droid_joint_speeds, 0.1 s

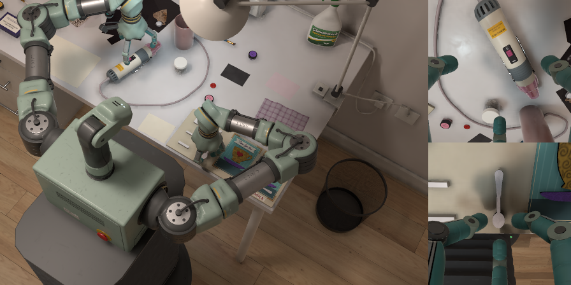R joints 94 31 -106 128 -123 92 9, 369 -108 43, 0 0 -100, -49 -87 0, 33, tips 0 -24 146, 21 12 147, -21 12 147. L joints 90 46 -81 94 -132 123 81, 525 275 138, 0 0 -100, 26 97 0, 105, tips 0 61 147, 53 -30 147, -53 -30 146. Torso joints 255. Base. Camera -383 -464 1678, 43 19 -88, 53 -85 8

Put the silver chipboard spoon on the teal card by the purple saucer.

[-0.08, -0.01, -0.05, -0.03, -0.09, -0.04, 0.02, 0.77, 0.000, 0.000, 0.000, 0.000, 0.000, 0.000, 0.000, 0.000, 0.000, 0.00, 0.00, 0.00, 0.00, 0.00, 0.00, 0.00, 0.26, 0.000, 0.000, 0.000, 0.000, 0.000, 0.000, 0.000, 0.000, 0.000, 0.000, 0.000, 0.000, 0.00]
